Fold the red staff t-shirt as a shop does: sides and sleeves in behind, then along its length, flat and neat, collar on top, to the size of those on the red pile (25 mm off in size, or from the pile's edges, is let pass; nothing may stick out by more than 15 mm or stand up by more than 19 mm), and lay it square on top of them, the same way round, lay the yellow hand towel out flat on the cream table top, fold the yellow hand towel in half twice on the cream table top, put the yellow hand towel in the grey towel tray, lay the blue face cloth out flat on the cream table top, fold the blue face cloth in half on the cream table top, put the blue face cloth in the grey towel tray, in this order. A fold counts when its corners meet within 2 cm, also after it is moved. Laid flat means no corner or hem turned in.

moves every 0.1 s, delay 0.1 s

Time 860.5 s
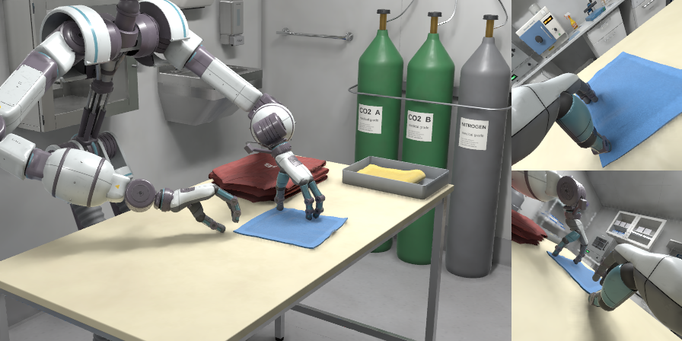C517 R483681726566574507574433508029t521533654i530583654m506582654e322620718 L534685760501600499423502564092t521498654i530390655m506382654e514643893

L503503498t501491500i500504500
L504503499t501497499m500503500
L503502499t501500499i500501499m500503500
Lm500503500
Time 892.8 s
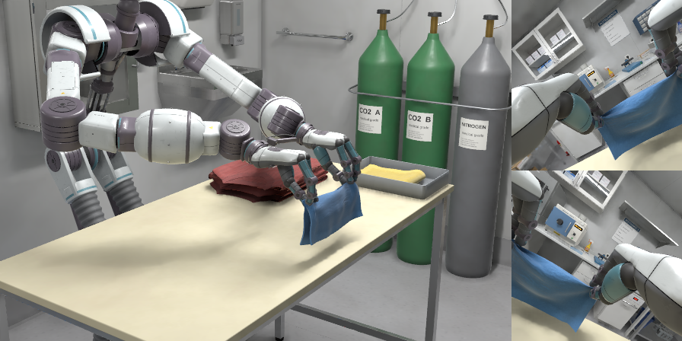C517 R536649683545583467568444452000t522544654i531563655m506564654e379609711 L566649724546583468433556549000t522455654i529433656m506436655e513634869

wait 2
R502500498 L502500497
R504501495499500499500 L504501494499500499500
R508502490499500498500 L508502491
R510503487499500498500 L511503488499500498500
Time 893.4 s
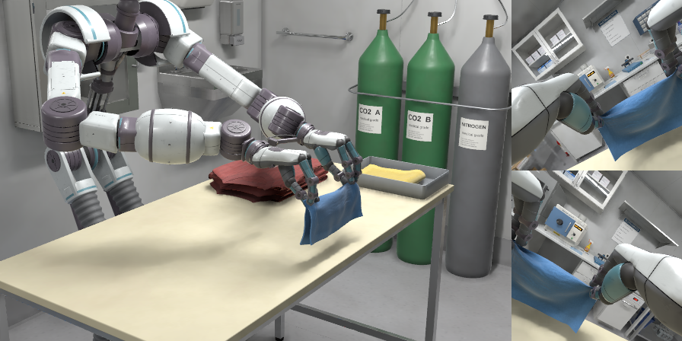C517 R537649682545583467567444452000t522544654i531563655m506564654e380609711 L567649723546582467433557548000t522455654i529433656m506436655e513633868

R513503484499500498500 L514502484498500498500
R515504482498500498500 L515504482498500498500e496493483
R516504481498500497500 L515504481498500497500e496492481
R516504481498500497500 L516504481498500497500
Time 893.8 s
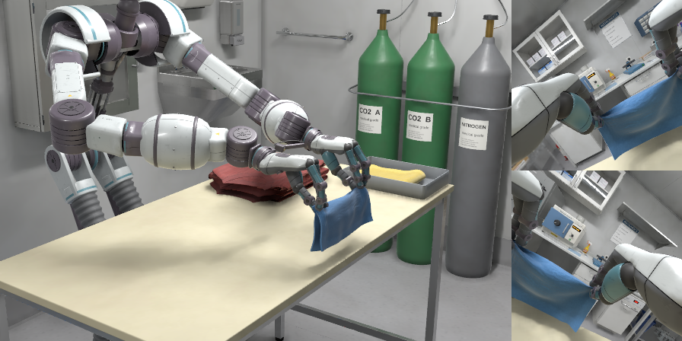C517 R543651675548581466566441453000t522544654i531563655m506564654e385611713 L573651716548581466434559547000t522455654i529433656m506436655e511631862

R514505482498500497500 L514505481498500498500
R513504483498500497500e516504507 L513505483498500497500
R511505485498500497500 L511505486498500497500
R509505489498500498500 L508505488498500498500
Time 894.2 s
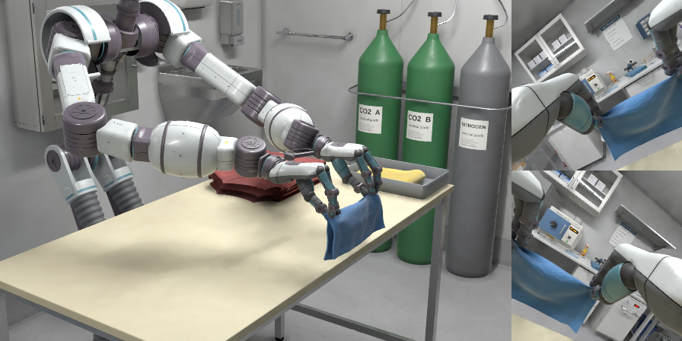C517 R550653667551578464563438454000t522544654i531563655m506564654e392614716 L580653708551578464437562546000t522454654i529433656m506436655e508629853

R505509492498500499500 L506508491
R504509493 L504510493499501498500
R503513494499500498500 L503512495
R503516494 L502516495499500499500
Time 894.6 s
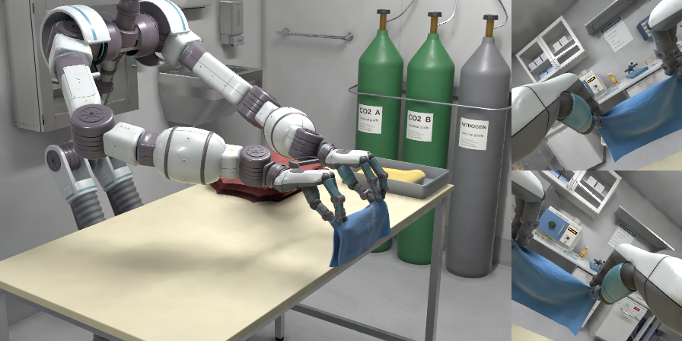C517 R553656663553576462562435456000t522544654i531563655m506564654e396616719 L583656704553576462438565545000t522454654i529433656m506436655e505627847

R503519495499500499500 L503518494
R502518496 L503519495499500499500
R501520497499500499500 L502519496
R502517497e507512508 L501518497499500499500
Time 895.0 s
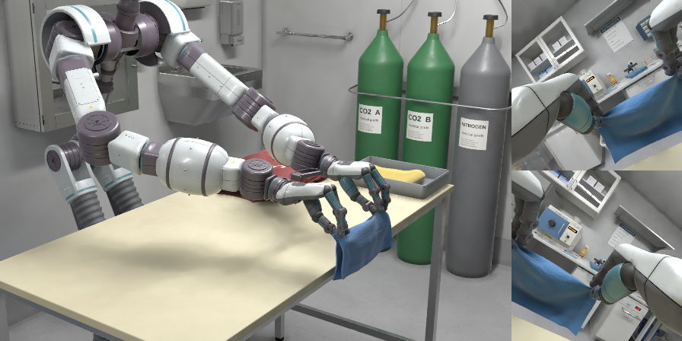C517 R554664661554575462561434456000t522544654i531563655m506564654e399622723 L584663701553575461439566544000t522454654i529433656m506436655e501628843

R501516497 L500515498e495500492
R500512498 L499514498e495499494
R498510500 L499509500
R496510502 L496509502
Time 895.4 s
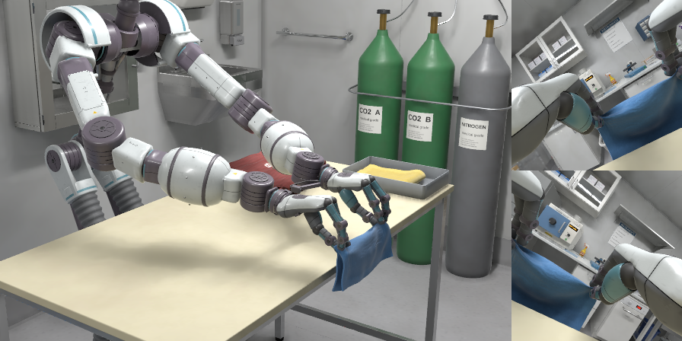C517 R555670659554574461561433457000t522544654i531563655m506564654e402626726 L584670700554574461440567544000t522454654i529433656m506436655e498629839

R493507503 L494507504
R491505505 L491507505
R489506507 L489507507
R489507508 L488505508
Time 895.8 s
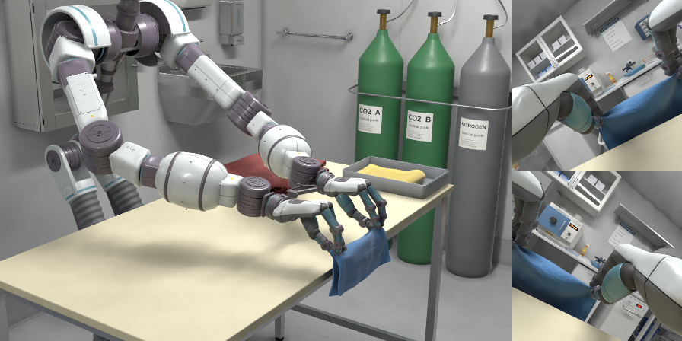C517 R552673661554574461561433457000t522544654i531563655m506564654e399630726 L582674701554575461440567544000t522454654i529433656m506436655e497632842

R488506508 L488505508
R488505507 L488504508
R487504507 L488504508
R487504508 L487505508e502509513
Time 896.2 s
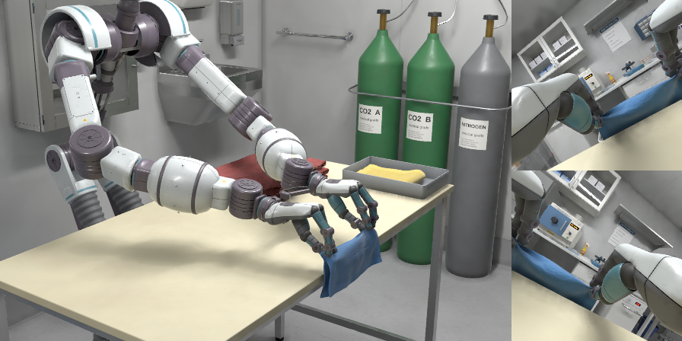C517 R547676664554574461561433457000t522544654i531563655m506564654e392633726 L576676705554574461440567543000t522454654i529433656m506436655e498637848

R486505508 L487504508e503508513
R486504509e483503496 L485504509e502510513
R485504510e481502496 L484504510e500511514
R484503510e481503497 L485503510e500510514
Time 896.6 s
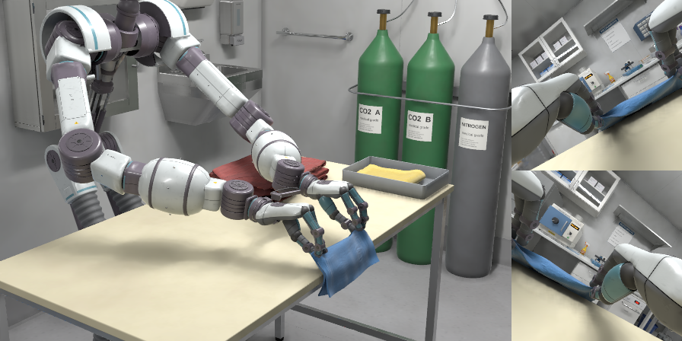C517 R541678668554574461561433457000t522544654i531563655m506564654e385635724 L570678709554574461440567544000t522454654i529433656m506436655e499642854

R484503510e481503497 L484504510e500510513
R483504510e480503497 L483504510e500510513
R484503510e481503498 L484502510
R484502509e481502498 L484502510
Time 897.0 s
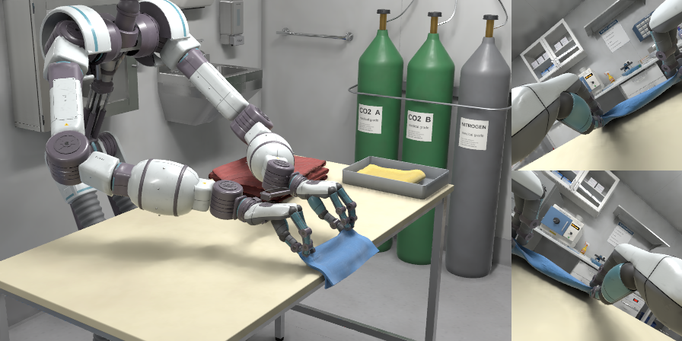C517 R533679672554574461561433457000t522544654i531563655m506564654e376636723 L563679713554574461440567543000t522454654i529433656m506436655e499646860

R484503510e482502498 L484502510
R484501509e483501499 L485502510
R484502510e483501499 L484502510
R484501510e483500499 L484501510
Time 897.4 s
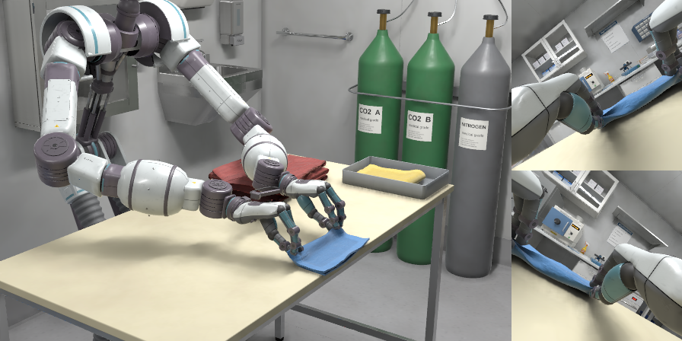C517 R526680677554574461561433457000t522544654i531563655m506564654e368637722 L556680717554574461440567544000t522454654i529433656m506436655e499650866

R484503511e483501499 L483503511
R483501511e482500499 L484502511
R482502511e481500499 L482502511
R482502511e481500499 L482501511
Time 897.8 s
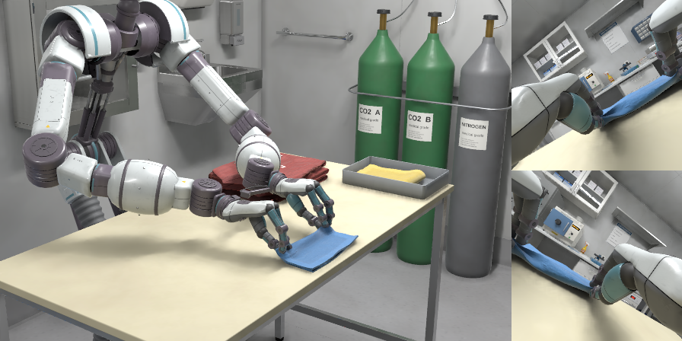C517 R519681681554574461561433457000t522544654i531563655m506564654e361637722 L549681722554574461440567544000t522454654i529433656m506436655e498653871

R482502511e482500500 L482502512
R482501512e482499500 L482502512
R482501511e482498500 L482501511
R483503511e483499500 L483502511
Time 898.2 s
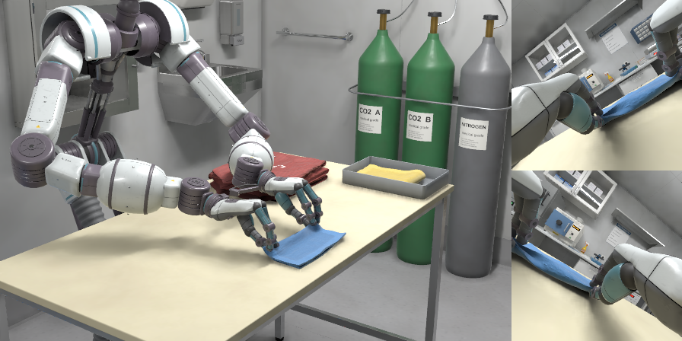C517 R511681686554574461560433457000t522544654i531563655m506564654e352637722 L541681727554574461440567544000t522454654i529433656m506436655e497657877

R484502510e485499500 L485501510
R485501510e485498500 L485502510
R487501509e487498501 L486503510
R489501508e489498500 L487505509
